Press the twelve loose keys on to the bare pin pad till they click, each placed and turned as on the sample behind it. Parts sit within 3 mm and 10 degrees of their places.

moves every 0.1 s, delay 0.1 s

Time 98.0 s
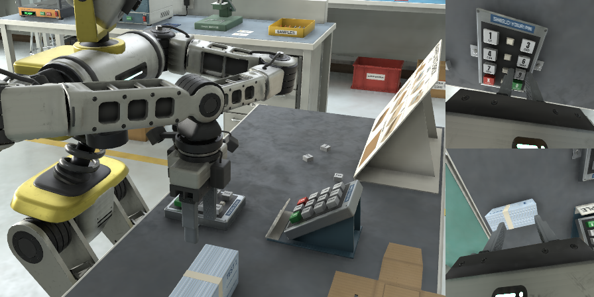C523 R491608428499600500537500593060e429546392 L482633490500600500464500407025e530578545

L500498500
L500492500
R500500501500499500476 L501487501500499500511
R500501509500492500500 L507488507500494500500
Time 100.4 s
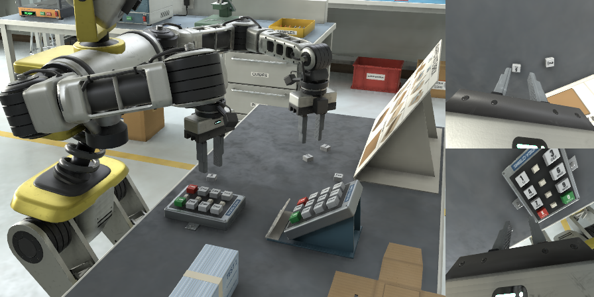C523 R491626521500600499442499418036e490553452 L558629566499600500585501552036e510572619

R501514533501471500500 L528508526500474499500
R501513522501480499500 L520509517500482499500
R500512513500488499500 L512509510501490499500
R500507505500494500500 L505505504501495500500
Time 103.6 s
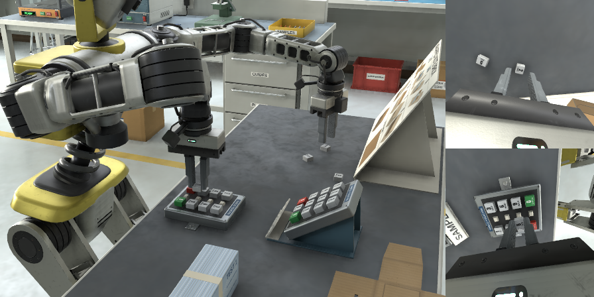C523 R485628498500600500406500533018e482546431 L567633575500600500566500575036e511573619

hold
hold
hold
R500504500
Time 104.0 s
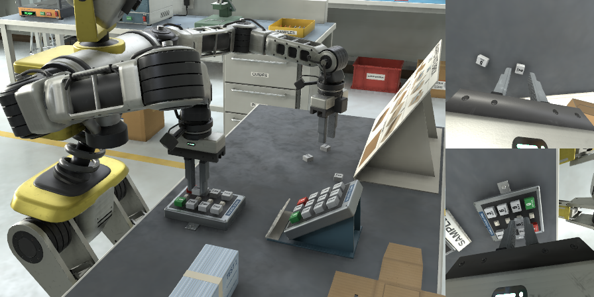C523 R485628497500600500407500537018e482547430 L567633575500600500566500575036e511573619

R500508500
R500509500
R500508500500500499500
R500507500
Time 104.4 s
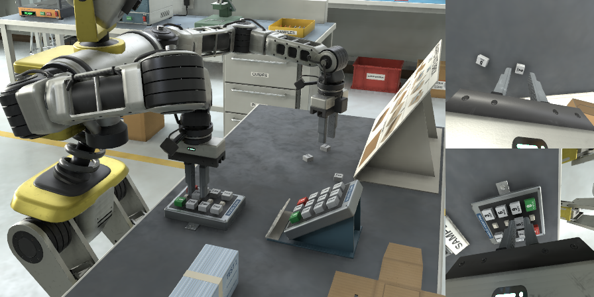C523 R485632497500600500407500537018e482548431 L567633575500600500566500575036e511573619

R500506500
R500505500
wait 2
R500502500
R500499500
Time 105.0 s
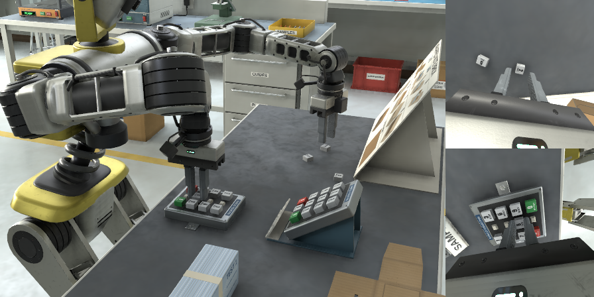C523 R485633497501600500407500537018e483549431 L567633575500600500566500575036e511573619

hold
hold
R500500500 L500509500
R500501500 L500518500
L500516500500501500500
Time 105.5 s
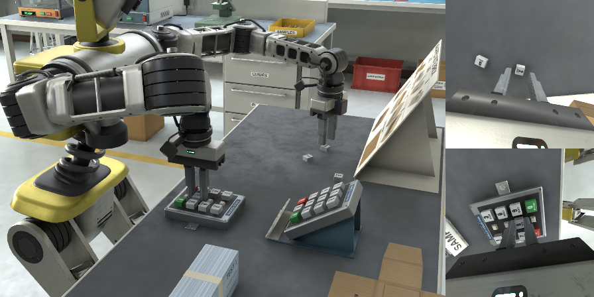C523 R485633497501600500407500537018e483549431 L567636575500600500566500575036e511573619

R500501500500500500515 L500508500500501500464
R500501500500500500505 L500503500
hold
hold
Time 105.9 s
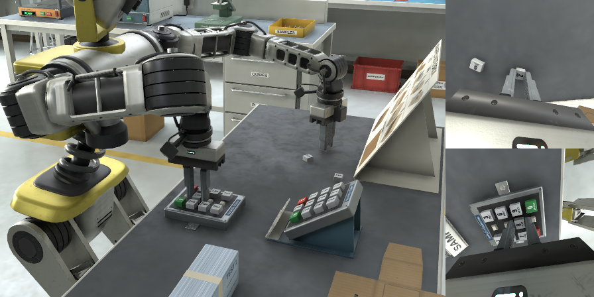C523 R485633497500600500407500537023e483549431 L567639575500600500567500575018e511575619

R500499500
R500493500 L500495500
R500486500500500500537 L499491499
R500480498 L495489494500502500500
R500475494 L490489488500505500500
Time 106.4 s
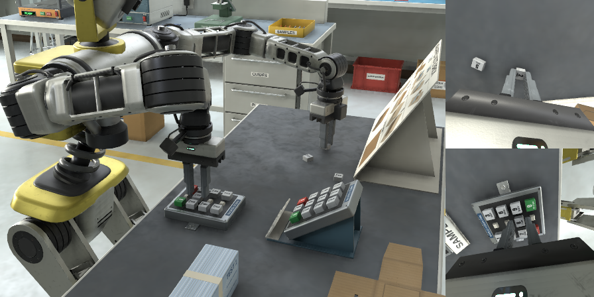C523 R485629497500600500407500537053e481546429 L567636574500600500567500574018e511574619

R501470484 L480487478500510500500
R502466472 L471484467500514500500
R502468459 L465485459500517501500
R503474451e458493459 L461488455500519501500e510496489
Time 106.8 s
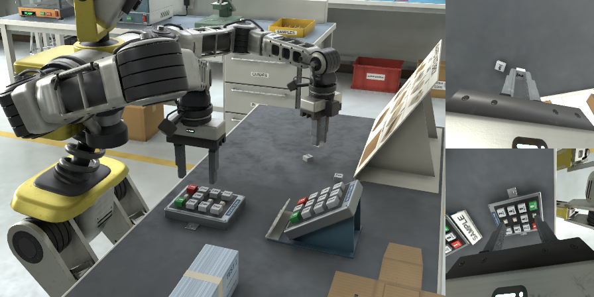C523 R486615488501600501407500537060e470541417 L557630563501600500578499562018e512573618

R504480447e455499461 L460491454500520501500
R503485444e453505464 L459493454500520501500
R503489443 L459495454499520501500
R504492442 L459496453499520500500
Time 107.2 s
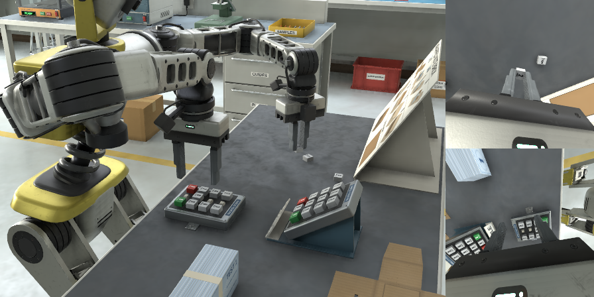C523 R487608468501600501407500537060e455541403 L542627545500600501592500540018e517572612

R504496442 L460497454500520500500
R504499442 L460498454500520500500e522500456
R503503448 L459499453499520501500
R503505457 L459500453499520501500
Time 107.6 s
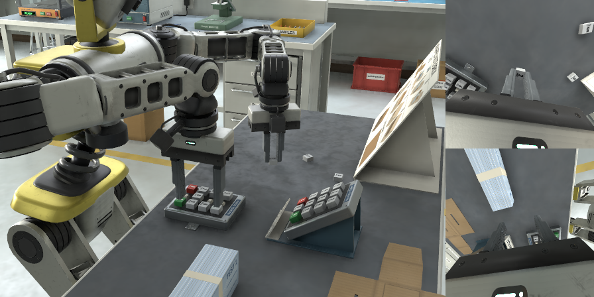C523 R489605443501600501407500537060e436548393 L525625524500600500600500510018e527573596

R503507470 L460501454500520500500
R502507482 L461502455500519500500
R500505492499500500500 L465503460499517500500
L470505467499515501500
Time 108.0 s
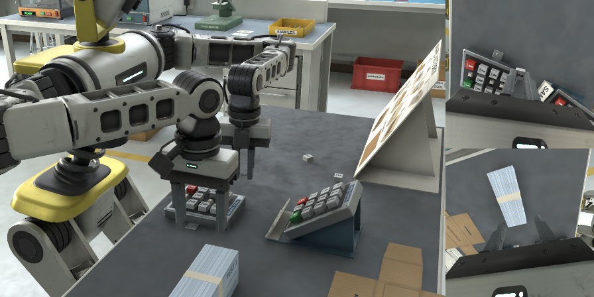C523 R490608428500600501407500537060e429553390 L506626501500600500597500477018e533575565

L479506476500510501500
L487506485500506500500
L494504493
hold
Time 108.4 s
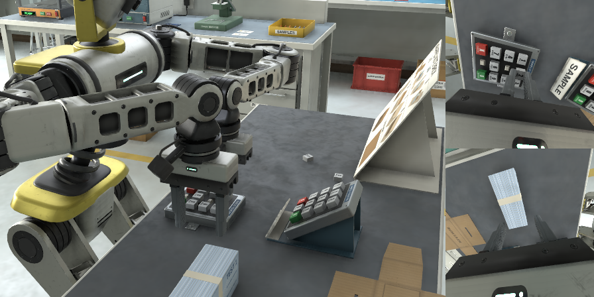C523 R490608428500600500407500537060e429553390 L498628492500600500593500463018e532577555

hold
hold
L501504500
L501508500
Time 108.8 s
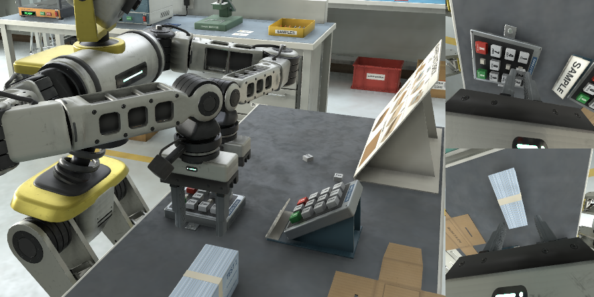C523 R490608428500600500407500537060e429553390 L498628492500600500593500464018e532577555

L501510500
L500508500
L500507500
L500507500
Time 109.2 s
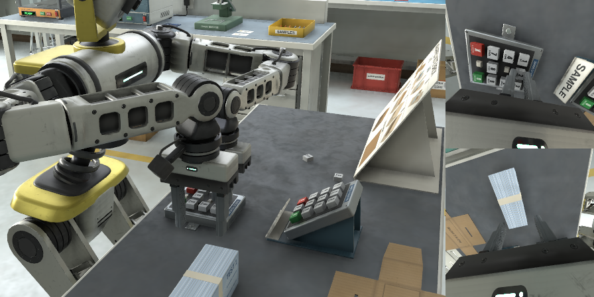C523 R490608428500600500407500537060e429553390 L498633492500600500593500464018e532579556

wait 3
L500501500
L500499500
hold
hold
L500500500
L500501500500500500515
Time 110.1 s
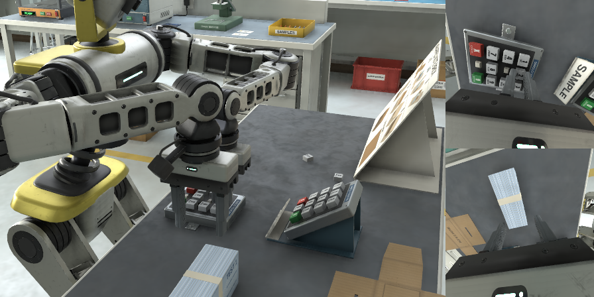C523 R490608428500600500407500537060e429553390 L498633492500600500593500464018e532579556

L500501500500500500505
L500500500
L500493500
L501487502500501500513
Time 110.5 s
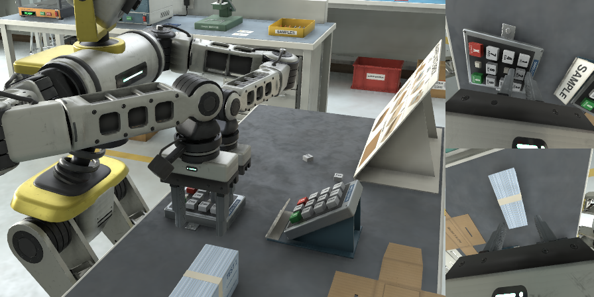C523 R490608428500600500407500537060e429553390 L498633492500600500593500464023e532579556

L507486509500502500500
L515489518500504500500
L525492529500508500500
L533494538500511500500
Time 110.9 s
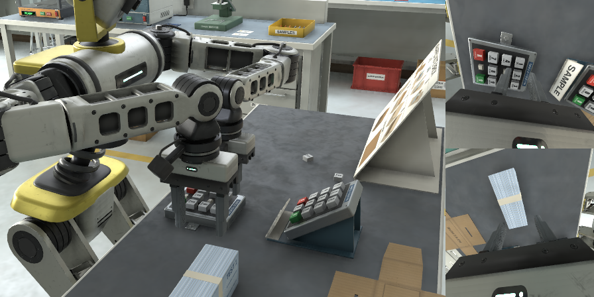C523 R490608428500600500407500537060e429553390 L503627498500600500591500459036e533576566

L539496544500512500500
L541498548500513500500
L542500549500513500500
L542501549500513500500e480493554
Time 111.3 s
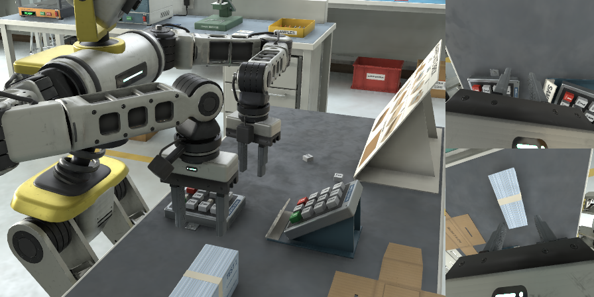C523 R490608428500600500407500537060e429553390 L517626515500600499584500445036e530574586

L542502549501514500500
L543502549501514500500
L542504549500514500500
L541506548500513499500
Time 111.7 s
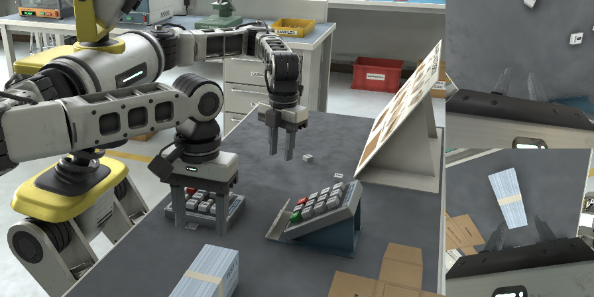C523 R490608428500600500407500537060e429553390 L535626537499600500571500429036e520572607

L537508542501511499500
L530510535501510499500
L520511524500507500500
L511511513500504500500
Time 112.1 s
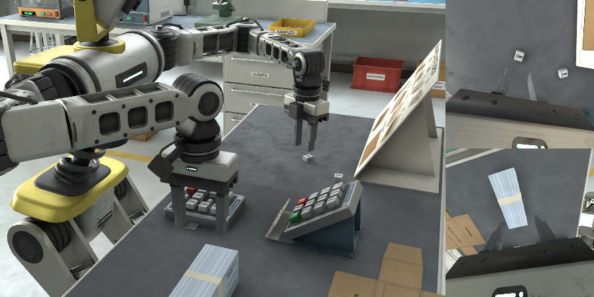C523 R490608428500600500407500537060e429553390 L550630556500600500558500418036e513572617

L505507505
hold
hold
hold
hold
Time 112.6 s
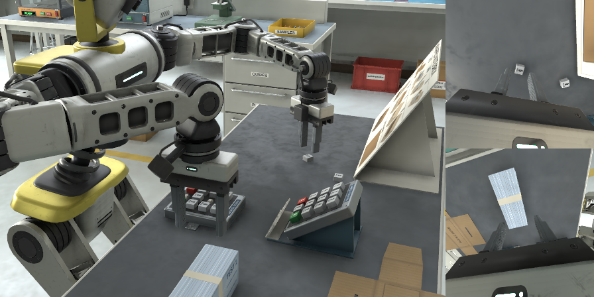C523 R490608428500600500407500537060e429553390 L553633559500600500555500416036e512573618

L500509500500501500500
L500517500
L500515500
L500508500500500500464
